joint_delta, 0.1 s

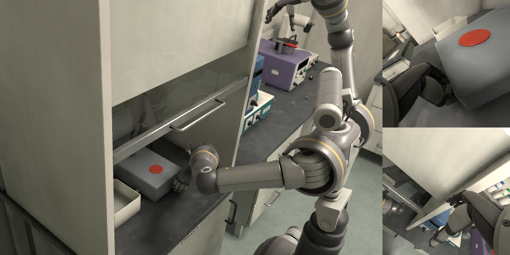R joints 168 15 -81 63 -73 115 -126, 431 -33 736, 0 0 -100, 100 0 0, 81, tips 13 -10 103, 18 89 104, 3 90 105, -11 90 102, -24 88 86. L joints 81 33 -92 90 42 -103 159, 621 211 20, 26 1 -96, 5 -100 0, 25, tips 13 -18 105, 18 -56 106, 3 -55 105, -10 -50 102, -23 -55 92. Torso joints 219. Camera -70 1201 1111, 46 -70 -54, -79 -60 10

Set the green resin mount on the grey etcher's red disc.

L500500500500500500500484t501486497i499508498m500503499r500501500l500504500
